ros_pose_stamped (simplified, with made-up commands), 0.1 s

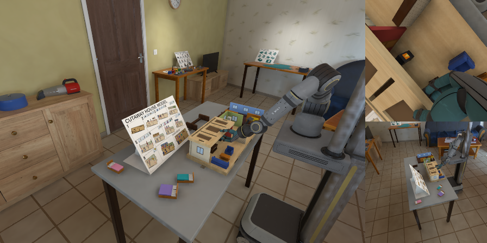R 438 253 115, 100 1 -1, -1 -5 -100, 10, tips 13 28 104, 20 51 105, 5 51 105. Base. Camera 112 1105 637, 51 -73 -46, -81 -58 2
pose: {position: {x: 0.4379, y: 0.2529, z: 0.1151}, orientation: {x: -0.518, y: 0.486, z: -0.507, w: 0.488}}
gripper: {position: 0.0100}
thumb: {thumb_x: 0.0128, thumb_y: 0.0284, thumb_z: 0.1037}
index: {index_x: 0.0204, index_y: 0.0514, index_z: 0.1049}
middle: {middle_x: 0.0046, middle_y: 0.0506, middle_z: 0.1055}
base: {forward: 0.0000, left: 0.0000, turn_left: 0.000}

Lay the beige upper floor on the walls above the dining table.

pose: {position: {x: 0.4381, y: 0.2532, z: 0.1114}, orientation: {x: -0.518, y: 0.486, z: -0.507, w: 0.489}}
gripper: {position: 0.0000}
thumb: {thumb_x: 0.0147, thumb_y: 0.0563, thumb_z: 0.0897}
index: {index_x: 0.0184, index_y: 0.0393, index_z: 0.1003}
middle: {middle_x: 0.0040, middle_y: 0.0355, middle_z: 0.0974}
base: {forward: -0.0001, left: -0.0002, turn_left: 0.000}
